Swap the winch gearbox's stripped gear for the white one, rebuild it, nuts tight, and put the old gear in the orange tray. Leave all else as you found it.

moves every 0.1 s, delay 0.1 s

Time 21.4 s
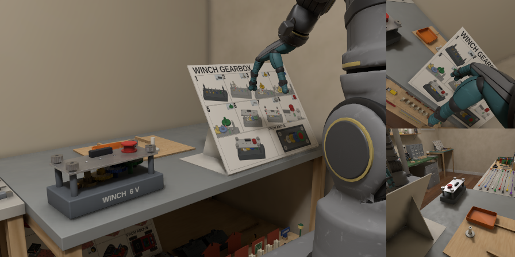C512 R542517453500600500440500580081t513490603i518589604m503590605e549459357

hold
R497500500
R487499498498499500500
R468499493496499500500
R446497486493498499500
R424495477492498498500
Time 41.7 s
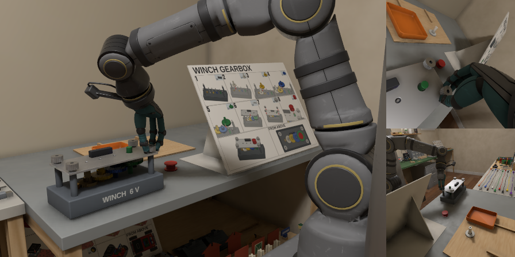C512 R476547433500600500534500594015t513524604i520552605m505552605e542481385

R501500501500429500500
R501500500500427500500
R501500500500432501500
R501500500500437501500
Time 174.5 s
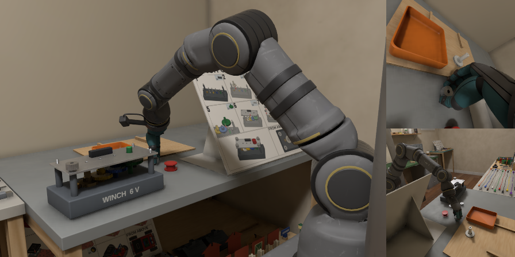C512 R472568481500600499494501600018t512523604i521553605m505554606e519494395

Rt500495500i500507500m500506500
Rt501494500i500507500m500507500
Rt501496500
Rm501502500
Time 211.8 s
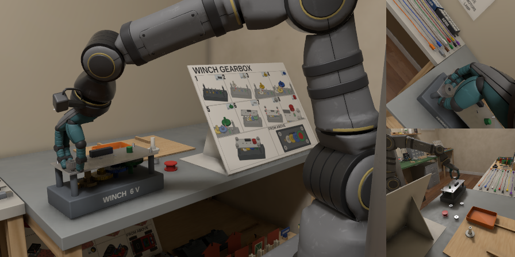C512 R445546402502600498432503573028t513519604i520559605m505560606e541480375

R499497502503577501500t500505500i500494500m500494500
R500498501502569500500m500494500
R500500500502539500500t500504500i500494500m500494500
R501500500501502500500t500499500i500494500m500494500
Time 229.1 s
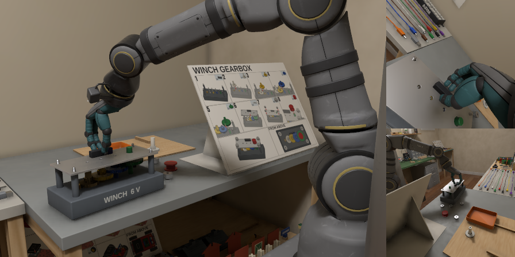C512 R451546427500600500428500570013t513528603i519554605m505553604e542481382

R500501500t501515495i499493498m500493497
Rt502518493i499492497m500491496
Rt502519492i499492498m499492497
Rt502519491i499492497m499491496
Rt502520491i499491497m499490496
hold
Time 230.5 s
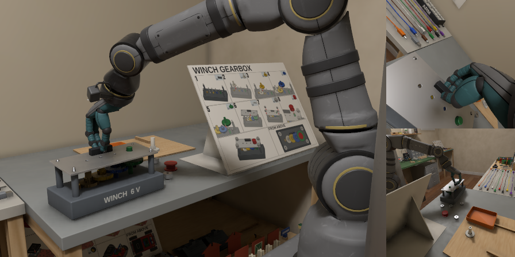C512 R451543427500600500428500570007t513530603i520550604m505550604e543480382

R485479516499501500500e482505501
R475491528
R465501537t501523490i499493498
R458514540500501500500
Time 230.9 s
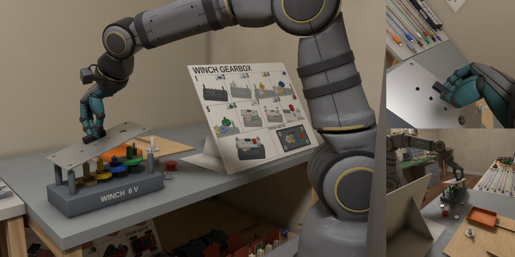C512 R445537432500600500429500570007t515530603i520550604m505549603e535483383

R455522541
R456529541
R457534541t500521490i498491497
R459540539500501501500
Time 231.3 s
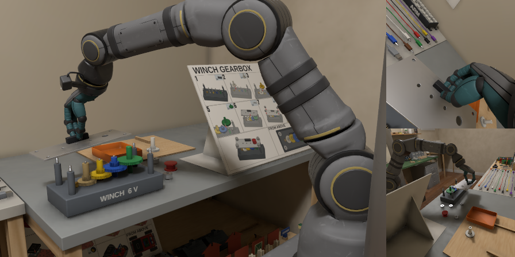C512 R433543442501600500429501571007t515532603i520551604m505550604e522490388

R462544536
R469545530500501501500
R476544523
R485536515
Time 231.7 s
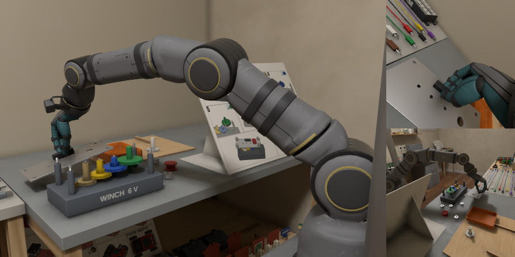C512 R420556454501600500430501571007t515532603i519551605m505550604e508506397

R492528509t499515493i499492497m500493497
R497517504t500505498i500497499m500497499
Rt500499500i500501500m500501500
Ri500502500
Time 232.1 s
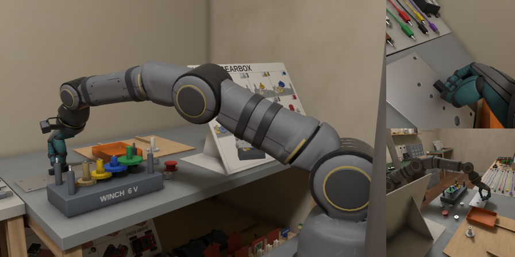C512 R416567457500600500430501571007t514531603i519551604m505550604e504515401

Rt500499500i500503500m500502500
Rt500499500i500503500m500502500
Rt500494500i500505500m500505500
Rt499492500
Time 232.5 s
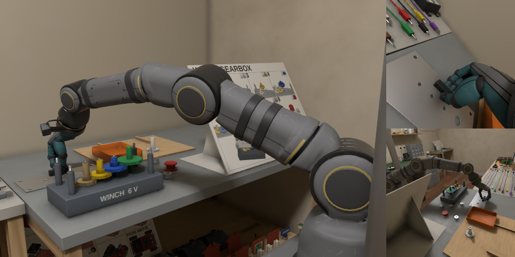C512 R416567457500600500430500572013t514528604i519554604m505553604e504515401

Rt499494501i501502501m500503501
hold
Rm500501501
hold
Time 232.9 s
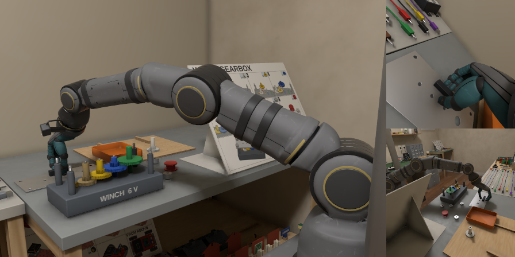C512 R416567457500600500430500572024t513521605i520557605m505557606e504515401

hold
hold
Rt499500500
R501499500
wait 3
R501494501t500501500m500499500
R502488500
R506476498
R512467494
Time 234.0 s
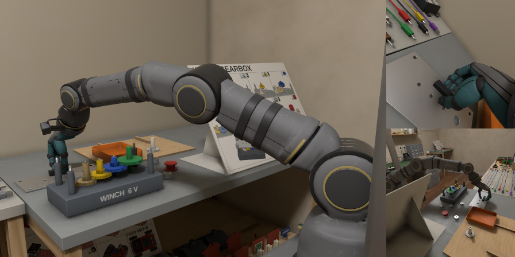C512 R416565457500600500430500572023t513522605i520557605m505557606e504514401

R525461488
R538460481
R548464475500499500500
R555469472
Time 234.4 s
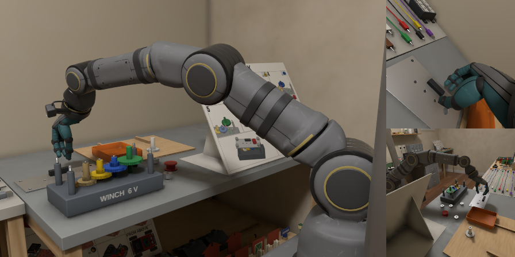C512 R424554454500600500430500572022t513522605i520557605m505556606e513499395

R558475470
R560479470
R561483469500499499500
R561486470
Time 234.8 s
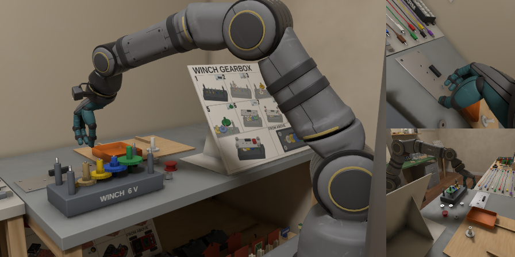C512 R442545444499600500430499571022t513522605i520557605m505556606e531485386

R556490472499499499500
R549494475
R537498481
R525501487
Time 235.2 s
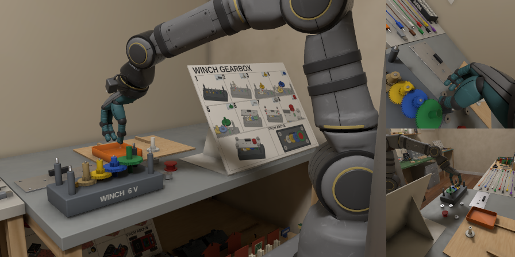C512 R460542436499600500429499570022t513522605i520557605m505556606e549479382

R514502494
R506501498
R502500500
hold
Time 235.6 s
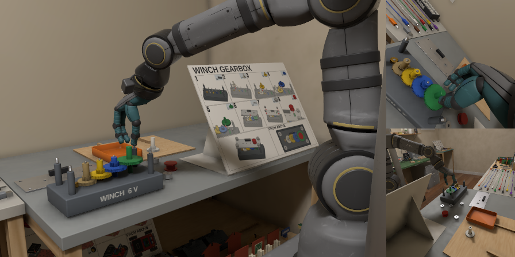C512 R464543433500600500429500570022t513522605i520557605m505556606e553479381

hold
R499500502500504500500
R499500504500507500500
hold
R500500503500504500500
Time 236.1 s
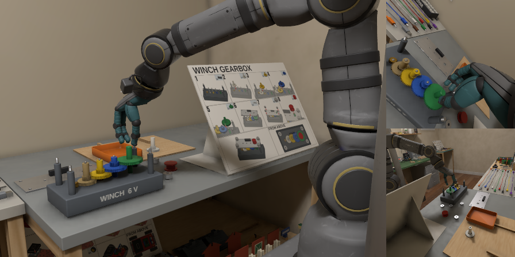C512 R464543434500600500432500573022t513522605i520557605m505556606e552479381

hold
hold
hold
hold
hold
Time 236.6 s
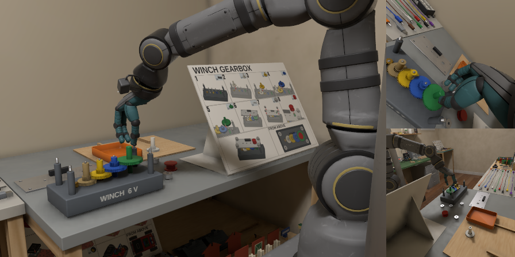C512 R464543434500600500434500575022t513522605i520557605m505556606e552479381

R500503500
R500508500
R500513500
R500516501t500503500i500497500m501497500
R500515501t500503499i500498499m500498499
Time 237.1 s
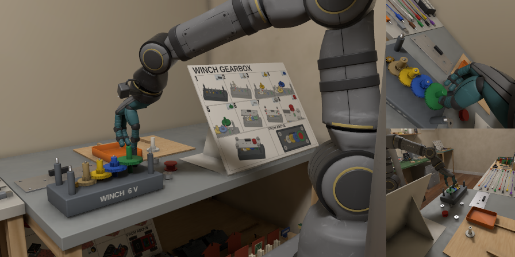C512 R464545434500600500434500575022t513522605i520557605m505556606e551479381

R500513501t500507498i499496499m500496498
R500508501t500501500i500499500m500499500
Rt500503500i500498500m500498500
Rt500503500i500498500m500498500
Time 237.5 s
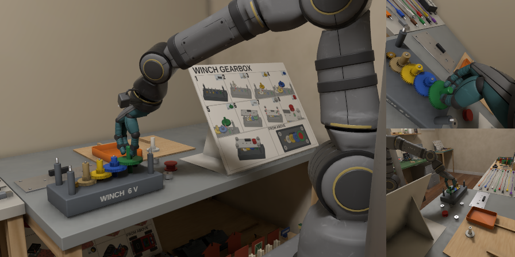C512 R464549434500600500434500575014t513526604i520554605m505553605e550479381

Rt500499500i500499500m500499500
Rt500502501i500497501m500496501
Rt500498501i500497501
Ri500495500m500496500
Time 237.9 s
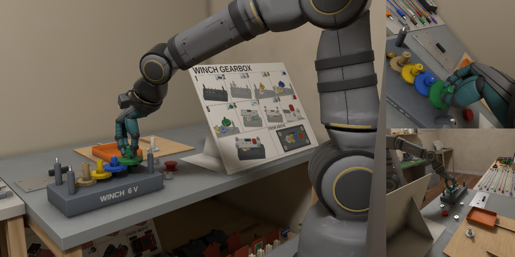C512 R464549434500600500434500575010t513527605i520551606m505549606e550479381

Rt500505499i500497499m500498499
Rt501508498i500497498m500497498
hold
Ri499497499
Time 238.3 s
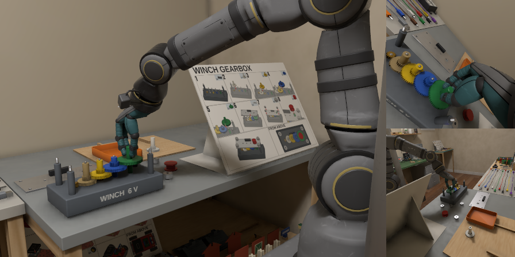C512 R464550434500600500434500575007t513529604i520549605m505548605e550479381

hold
Rt500504499i499498500
hold
Ri500497499
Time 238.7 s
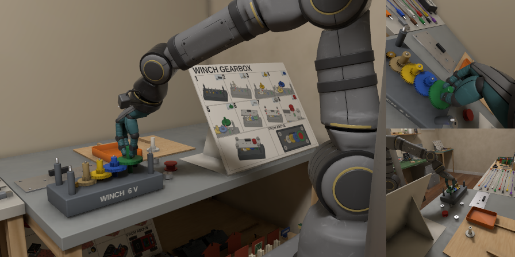C512 R464549434500600500434500575007t513529604i520549605m505548605e550479381

hold
R500497500
R501492500
R500483501
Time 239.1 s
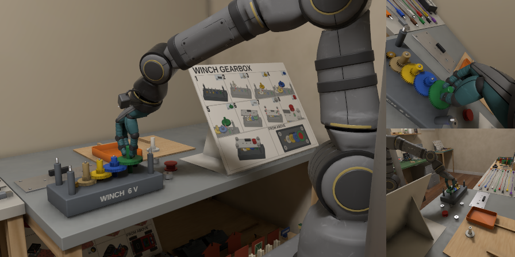C512 R464549434500600500434500575007t513529604i520548605m505548605e550479381

R500475501
R499470507
R499469515500498500500
R504470527500494500500
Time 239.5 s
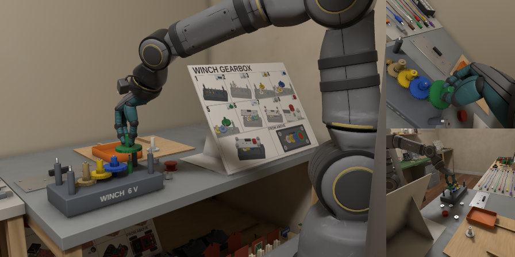C512 R464540435500600500433500575007t513529604i520548605m505548605e551479381

R513471537500489500500
R528476542500486500500
R543484543500483500500
R555496539500483500500t500506498
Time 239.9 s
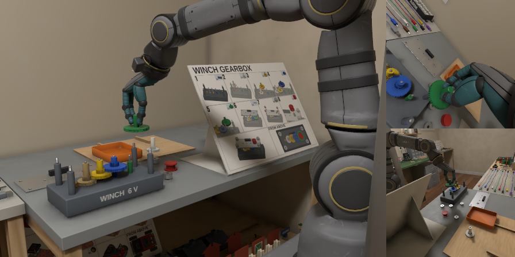C512 R470533447500600499424500565007t513529604i520548605m505548605e552479383

R561508533501483500500i499497499
R562521524501484500500t500507498
R560533515500485500500
R553545505500487500500
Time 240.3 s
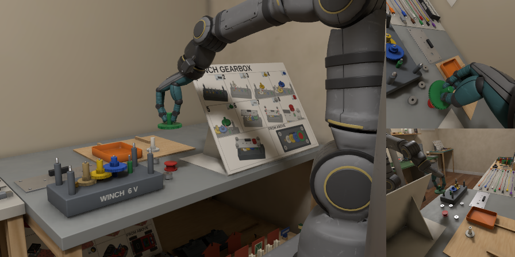C512 R490537456500600500414500551006t513529604i520549605m505548605e558479382

R543555496500488500500
R529558488500490500500
R515557482500492499500
R504549481500494499500
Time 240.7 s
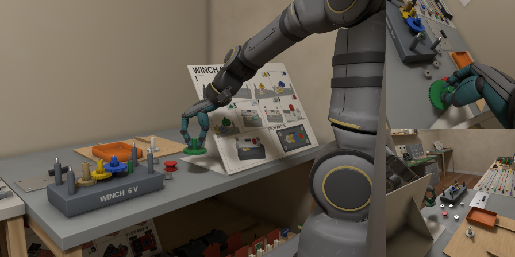C512 R500553455499600500409499541006t513529604i520549605m505548605e560479382

R499538484
R497525490t500503499i500498499m500499499
R498513495t500499500i500499500m500499500
Ri500501500m500501500
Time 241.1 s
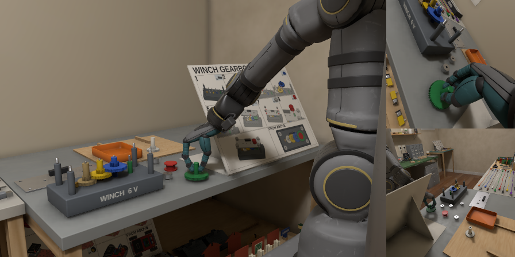C512 R500565450500600500407500537007t513529604i520549605m505548605e558479383

Rt500499500i500502500m500502500
Rt500498500i500503500m500503500
Rt500497500i500503500m500503500
Rt500495500i500505500m500506500
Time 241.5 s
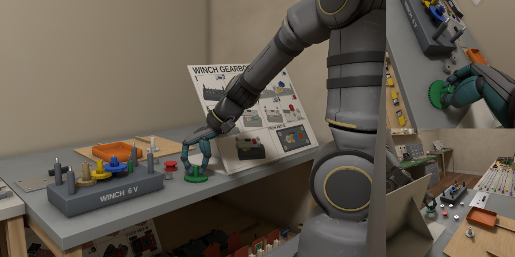C512 R500565450500600500407500537013t512526604i520552605m505551605e558479383

Ri500505500
hold
hold
hold
hold
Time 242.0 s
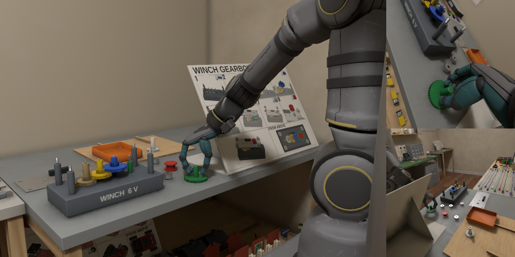C512 R500565450500600500407500537021t512522604i520557605m505556605e558479383

hold
hold
R499501501
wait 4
R500495500
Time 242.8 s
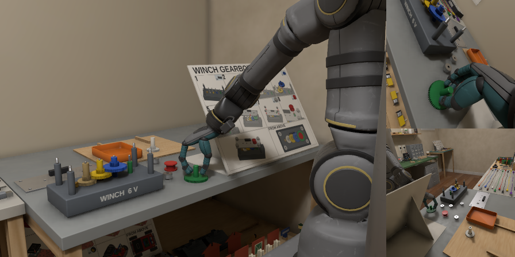C512 R500566450500600500407500537021t512522604i520557605m505556605e557479384

R500488500
R499477500
R497467499500501500500
R487460494500505500500
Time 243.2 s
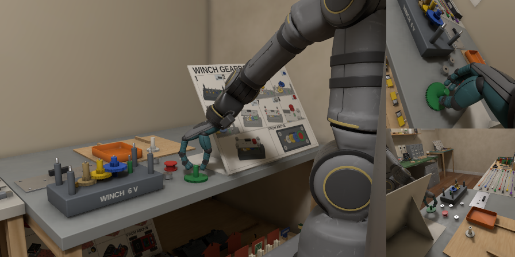C512 R500560450500600500407500537021t512522604i520557605m505556605e561479382

R475458488500510500500
R462462482500514500500
R451468477500517500500
R445475474500519500500
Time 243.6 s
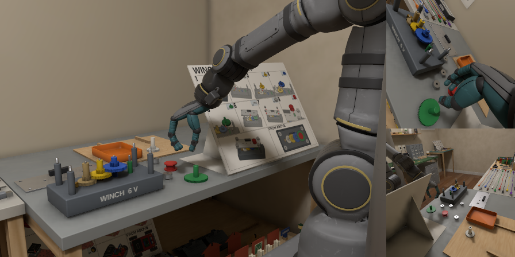C512 R492549445500600500411500546021t512522604i520557605m505556605e564479379

R441481472500520501500
R439488471500520501500
R439493471500519501500
R444499473500516501500
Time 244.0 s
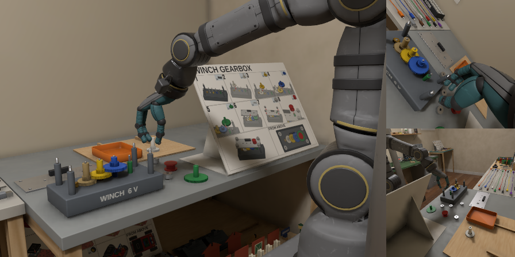C512 R471543435501600500425501566021t512522604i520557605m505556605e557478379

R451503477500513501500
R465507483500509501500
R478509489
R489507495
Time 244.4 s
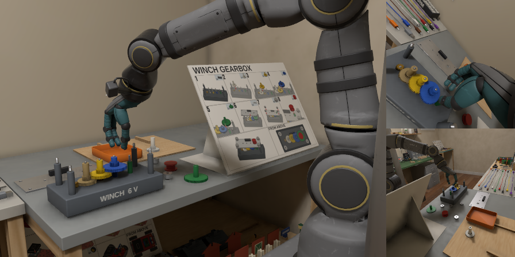C512 R459544429501600500433501574021t512522604i520557605m505556605e549479381

hold
hold
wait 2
R501503501
R501506501
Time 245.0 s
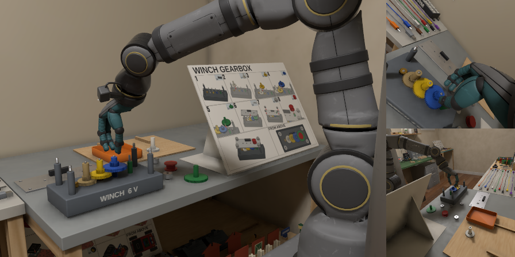C512 R457546428501600500434500575021t512522604i520557605m505556605e547479382

R501510501
R501512501t500503500i500498500m500498500
R500512501i499499500m500499500
R500510501t501507499i499497500m500498500
